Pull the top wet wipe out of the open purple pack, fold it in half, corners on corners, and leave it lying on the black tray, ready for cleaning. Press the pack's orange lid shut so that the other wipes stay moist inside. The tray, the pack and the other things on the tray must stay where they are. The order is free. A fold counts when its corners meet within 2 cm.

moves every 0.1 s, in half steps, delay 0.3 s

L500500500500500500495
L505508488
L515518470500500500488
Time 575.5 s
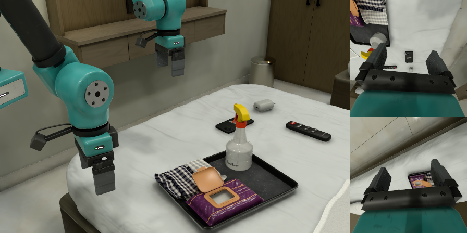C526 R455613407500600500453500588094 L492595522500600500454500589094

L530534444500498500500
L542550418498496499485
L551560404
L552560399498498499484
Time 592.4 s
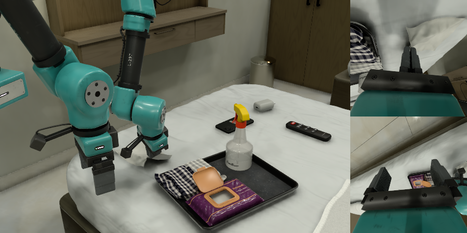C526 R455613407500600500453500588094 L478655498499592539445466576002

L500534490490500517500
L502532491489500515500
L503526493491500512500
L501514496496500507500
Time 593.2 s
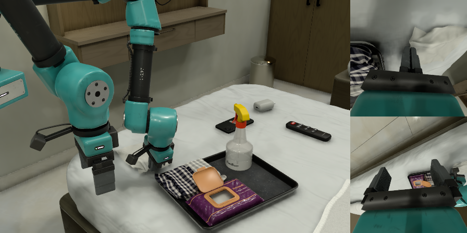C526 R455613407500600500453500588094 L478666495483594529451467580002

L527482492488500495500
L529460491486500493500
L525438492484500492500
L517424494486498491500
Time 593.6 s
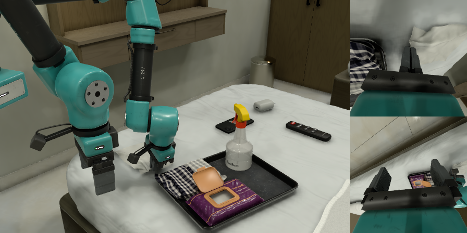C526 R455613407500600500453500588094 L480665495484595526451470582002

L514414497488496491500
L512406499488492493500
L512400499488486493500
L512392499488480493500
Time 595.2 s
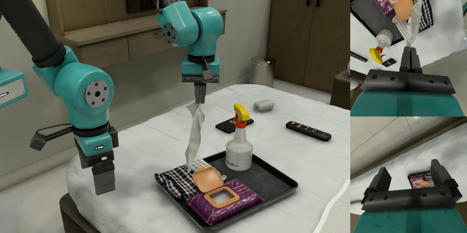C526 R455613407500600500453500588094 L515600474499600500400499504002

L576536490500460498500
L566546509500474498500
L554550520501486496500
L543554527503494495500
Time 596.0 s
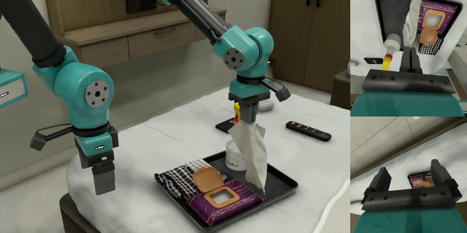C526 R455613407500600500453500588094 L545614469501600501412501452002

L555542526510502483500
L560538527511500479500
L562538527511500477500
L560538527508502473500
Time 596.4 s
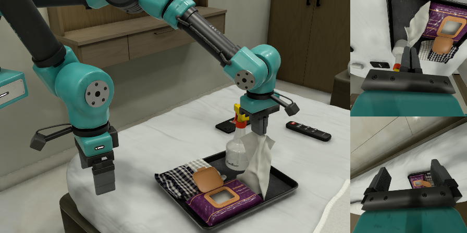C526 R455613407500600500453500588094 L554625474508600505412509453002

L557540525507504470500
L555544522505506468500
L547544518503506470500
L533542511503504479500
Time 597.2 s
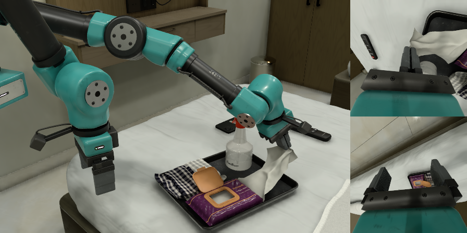C526 R455613407500600500453500588094 L576642482542590513421544458002

hold
hold
hold
hold
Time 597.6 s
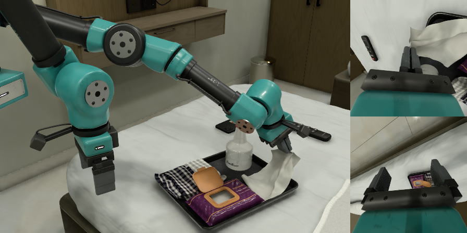C526 R455613407500600500453500588094 L576644483544589513421545458002

hold
L500500500
hold
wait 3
L500498502
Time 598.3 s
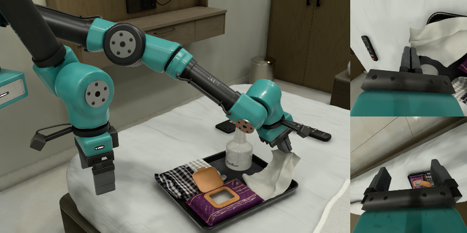C526 R455613407500600500453500588094 L576644483544589513421545459002

L498494509500498500500
L495488515500494502500
L492484518500494502500
L492486518500494502500
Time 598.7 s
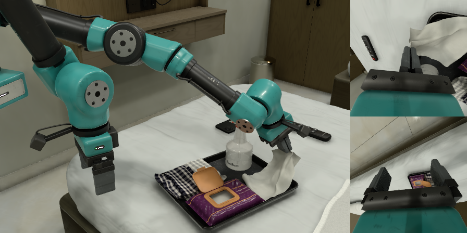C526 R455613407500600500453500588094 L576644483544589513421545458002

L492484520500494502500
L492486516500494502500
L496490511
L499498504
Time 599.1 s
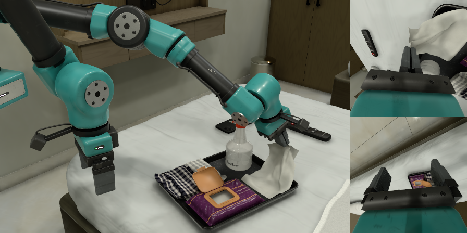C526 R455613407500600500453500588094 L575641487542589515423545455002

hold
hold
hold
L499508486500500502500
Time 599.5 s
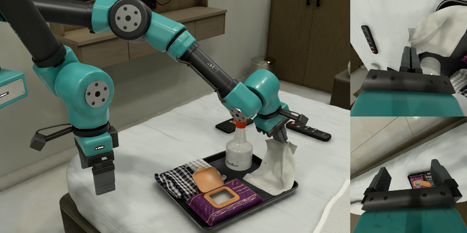C526 R455613407500600500453500588094 L574639489542589516423544453002

L496516472499500502500
L492520467497500503500
L490518467497500503500
L484524467497500507500
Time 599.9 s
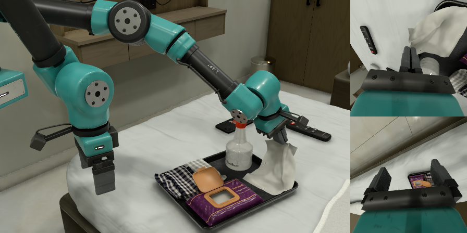C526 R455613407500600500453500588094 L574640487541590516423543453002

L479524472496500509500
L476524477496498509500
L481518482497498507500
L489512488497500505500
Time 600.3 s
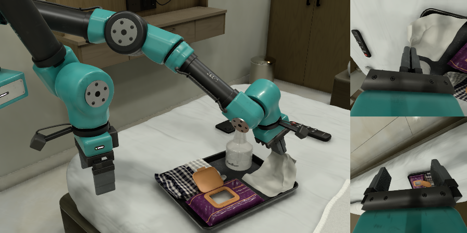C526 R455613407500600500453500588094 L571645480537592514421539452002

hold
hold
hold
hold
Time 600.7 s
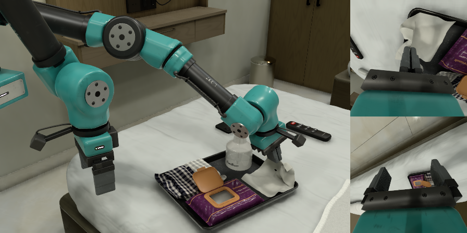C526 R455613407500600500453500588094 L568648477533594512420534451002

L489506490500500502500
L479514480501500506500
L474518477499500506500
L472522478499498506500
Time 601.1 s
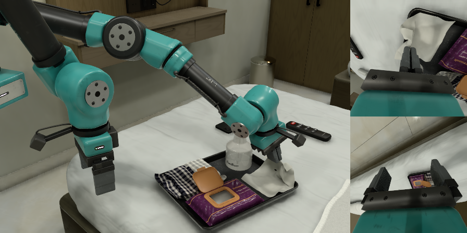C526 R455613407500600500453500588094 L567649477533594512420534451002

L475524479500498508500
L477526479500498508500
L477526481499498506500
L480522484499500506500
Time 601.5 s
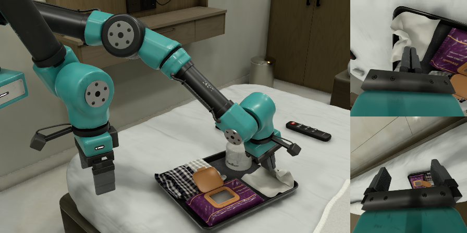C526 R455613407500600500453500588094 L561653471528595512418530451002

L488516491
L497504497500500502500
hold
hold
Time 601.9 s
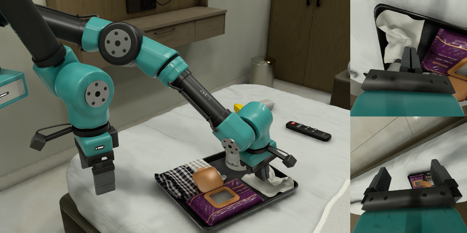C526 R455613407500600500453500588094 L557658468523597512417526450002

hold
L499488504502498500500
L496476509506498501500
L495470512507498503500
L494472510507498503500
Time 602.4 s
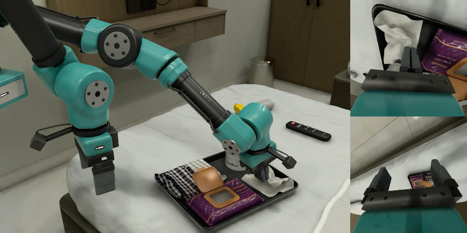C526 R455613407500600500453500588094 L557658468522597512417526450002

L494470510507498503500
L496472509507498503500
L497484507
L499496502
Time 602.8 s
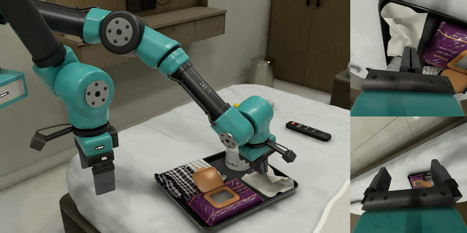C526 R455613407500600500453500588094 L556653470521596517418527450002

hold
hold
hold
hold
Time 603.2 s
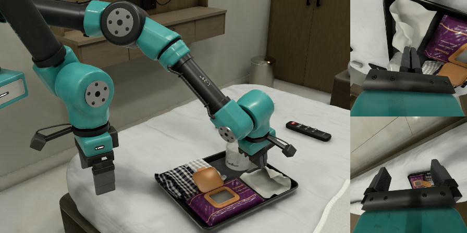C526 R455613407500600500453500588094 L555649471520596520418528450002

L496510499498500500500
L491520498497502503500
L489524496497502505500
L490522494495502503500
L494522491494504501500
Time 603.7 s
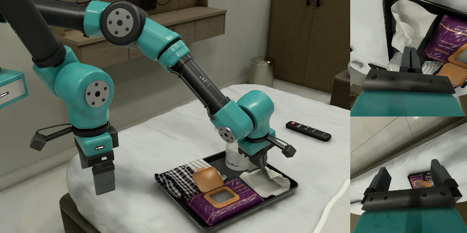C526 R455613407500600500453500588094 L555650471520596520418527450002

L497522486496504501500
L500520482496504501500
L502516481496504499500
L504516481496504499500
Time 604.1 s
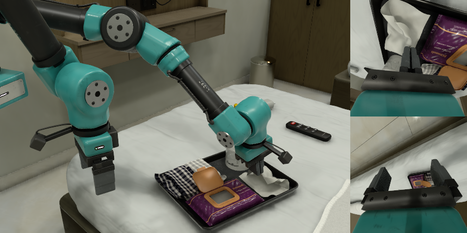C526 R455613407500600500453500588094 L553655470518597516416524451002

L504516483498504499500
L502510489498502499500
hold
hold
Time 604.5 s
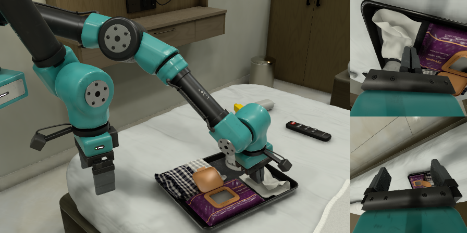C526 R455613407500600500453500588094 L553659466518597513415522453002

hold
hold
hold
hold
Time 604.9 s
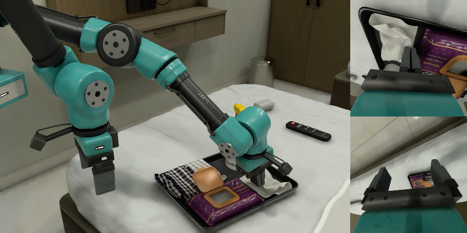C526 R455613407500600500453500588094 L553660464519597511414522453002

L501494498488510493500
L503490493474520486500
L501486494468524485500
L498488492470524485500
L499490496479516489500
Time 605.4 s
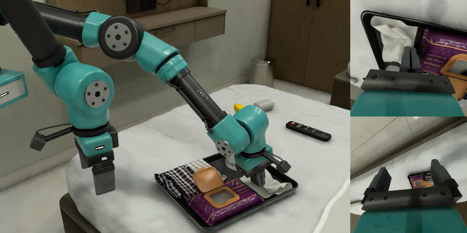C526 R455613407500600500453500588094 L554659464524597504413523457002

hold
hold
hold
hold
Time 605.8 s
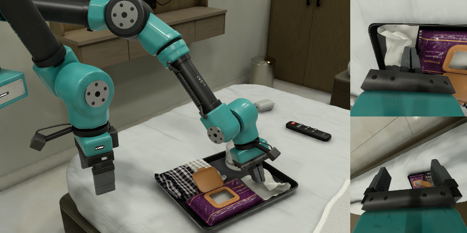C526 R455613407500600500453500588094 L554657463532593483410524465002

L507500496497500497500
L515502492492500494500
L515508492492500494500
L511510493495500495500
L503514497
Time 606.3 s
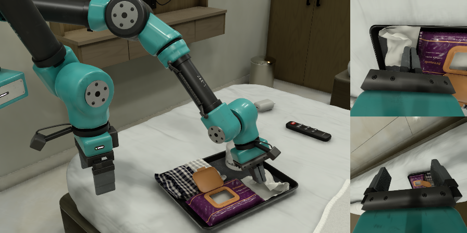C526 R455613407500600500453500588094 L555657462533592481410525464002

L499514504502498501500
L492514510510494506500
L489512513512492509500
L485512514517490512500
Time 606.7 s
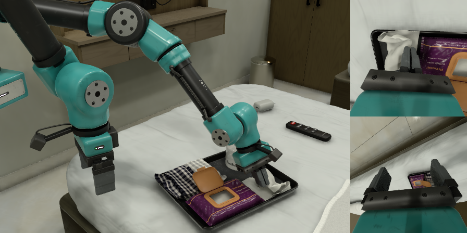C526 R455613407500600500453500588094 L556660461536591479411526463002

L485512514520490514500
L489512513522488515500
L491512514522488515500
L492508508514492509500
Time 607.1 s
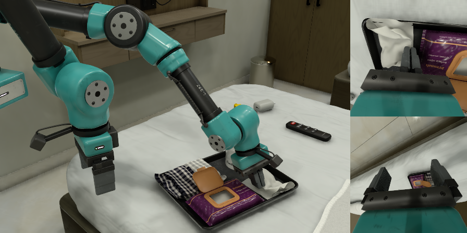C526 R455613407500600500453500588094 L554662464529595491411524460002

hold
L500500500
hold
L502498500
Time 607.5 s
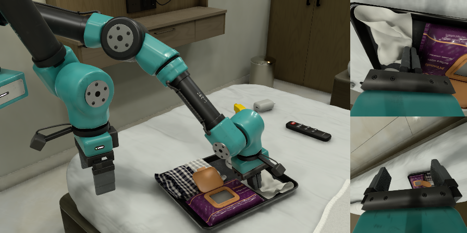C526 R455613407500600500453500588094 L552664466522598505412521457002

L505482503502500501500
L507464504504498501500
L510450506506498501500
L510446508507496503500
L517438510
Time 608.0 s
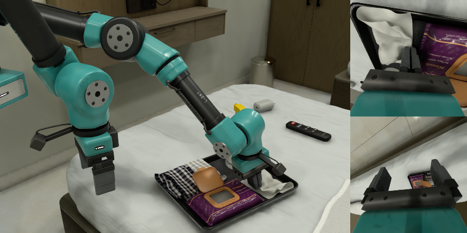C526 R455613407500600500453500588094 L552663467521598506412521457002

L523434511504498501500
L527428512504498499500
L528428514504498499500
L530424515503498497500
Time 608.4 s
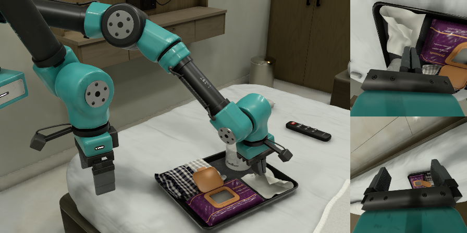C526 R455613407500600500453500588094 L555651468520597510413523456002

L530424513503498495500
L530426515503498495500
L530430515503500495500
L526440512503500495500
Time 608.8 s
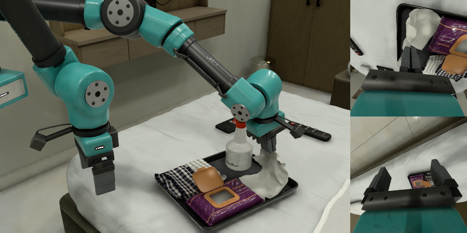C526 R455613407500600500453500588094 L561635471521597513414525455002

L519452510503500495500
L510476506
hold
L500502500
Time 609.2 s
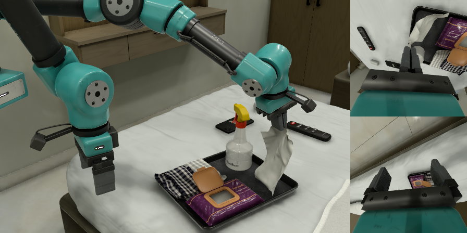C526 R455613407500600500453500588094 L568619474525596515416529455002

hold
hold
hold
hold
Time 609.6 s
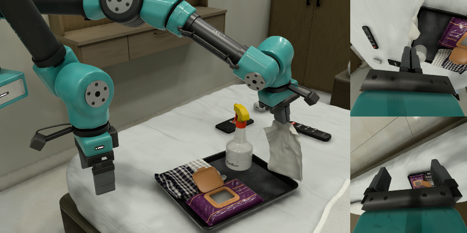C526 R455613407500600500453500588094 L569616475526595516416530455002

hold
hold
hold
hold
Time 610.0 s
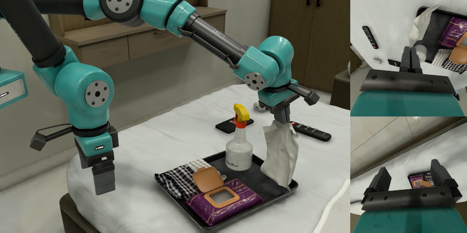C526 R455613407500600500453500588094 L569616475526595516416530455002

hold
hold
hold
hold
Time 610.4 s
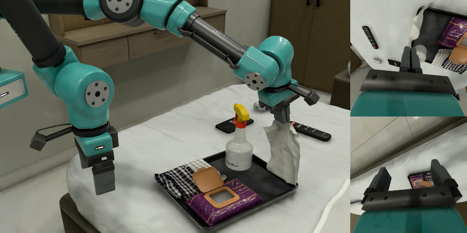C526 R455613407500600500453500588094 L569616475526595516416530455002

hold
hold
hold
hold
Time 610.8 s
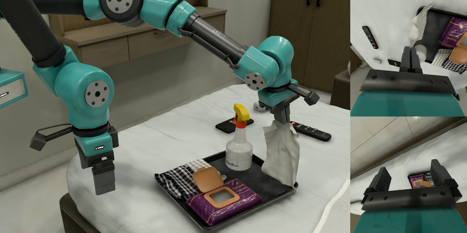C526 R455613407500600500453500588094 L569616475526595516416530455002

hold
hold
hold
hold
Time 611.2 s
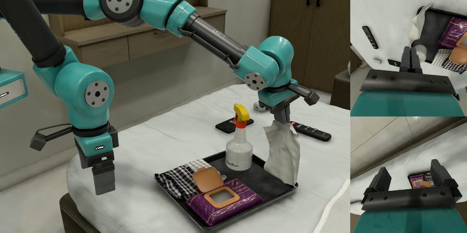C526 R455613407500600500453500588094 L569616475526595516416530455002

hold
hold
hold
hold
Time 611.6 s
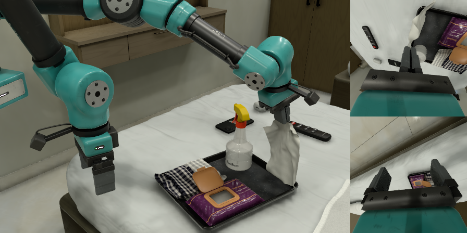C526 R455613407500600500453500588094 L569616475526595516416530455002

hold
hold
hold
hold
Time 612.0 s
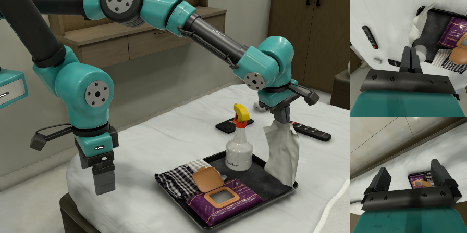C526 R455613407500600500453500588094 L569616475526595516416530455002

hold
hold
hold
L487514497499500504500
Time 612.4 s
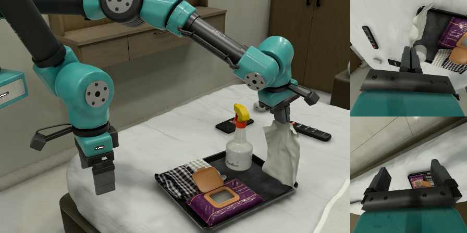C526 R455613407500600500453500588094 L569616475526595516416530455002

L473528492496500507500
L461534484494500510500
L449532477493500512500
L444526470493500512500
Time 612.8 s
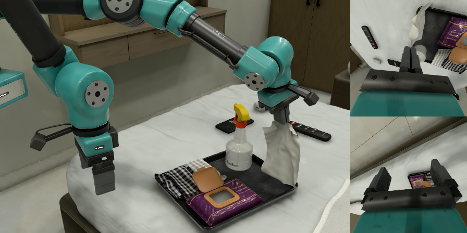C526 R455613407500600500453500588094 L568617475525596516415529455002

L441522467494498510500
L442526462494500510500
L444530462494502510500
L447532465496502509500
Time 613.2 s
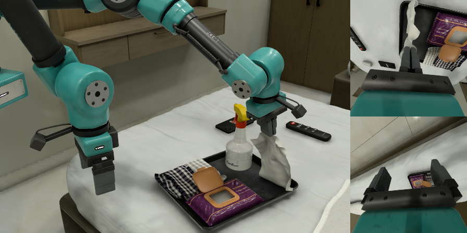C526 R455613407500600500453500588094 L558624470517598511414520454002

L449534467496502507500
L451540468496502507500
L454542470496502507500
L459542473497502505500
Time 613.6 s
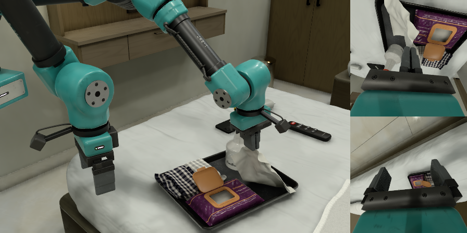C526 R455613407500600500453500588094 L545630462511599507412513454002

L461542472497502505500
L463542476497502505500
L469540481
L475536483499500502500
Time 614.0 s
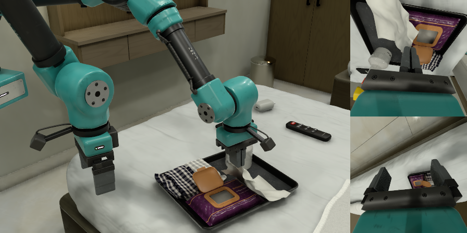C526 R455613407500600500453500588094 L534641455506600504411507455002

L480530486499500502500
L490518492499500502500
hold
L500500500
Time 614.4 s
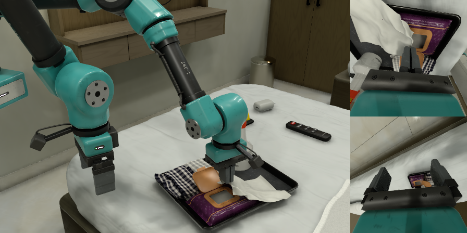C526 R455613407500600500453500588094 L528648451504600503411505456002

hold
L498500500
L489496496500504500500
L479496491500506500500
L479502491500506500500
